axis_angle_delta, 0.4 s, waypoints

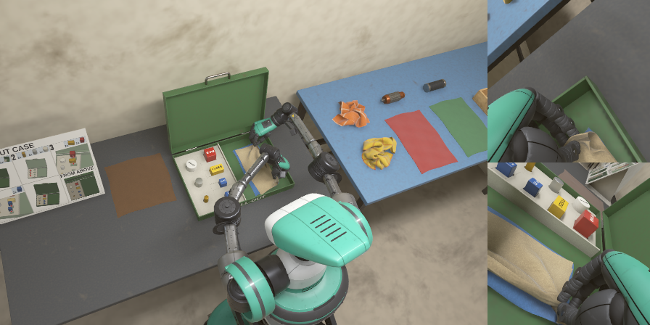R 642 -269 38, 2 17 -98, 19 97 18, 0, tips 16 44 122, 21 57 125, 4 54 125, -12 51 122, -28 53 110. L 450 -241 40, 2 20 -98, 12 97 20, 0, tips 16 -43 122, 21 -58 125, 4 -57 124, -13 -53 122, -28 -55 109. Base. Camera -195 556 1637, 41 -37 -83, -53 -84 12

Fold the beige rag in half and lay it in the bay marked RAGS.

right position: -0.1 -0.5 -0.4; rotation: -0.92 0.27 0.27 0.1; thumb: 0.0 0.9 -0.3; index: 0.0 -0.8 -0.3; middle: 0.0 -0.2 -0.1; ring: 0.0 0.1 0.0; little: 0.0 0.0 0.0
left position: -0.2 -0.6 -0.5; rotation: -0.75 -0.66 -0.02 0.2; thumb: 0.1 -0.8 -0.3; index: 0.0 0.8 -0.3; middle: -0.1 0.2 -0.1; ring: 0.0 0.0 0.0; little: 0.0 0.1 0.0
base: 0.0 0.0 0.0
